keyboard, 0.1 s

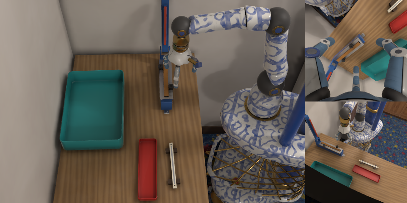R 83 1211 1040, -1 100 0, -95 -1 -31, 110, tips 0 -65 147, 53 31 147, -53 31 147. Camera 1448, -1 80 60, 100 2 0

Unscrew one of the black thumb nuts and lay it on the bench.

> a4 f12 w7 e12 x18 thumb 0 2 0 index -3 -2 0 middle 3 -2 0
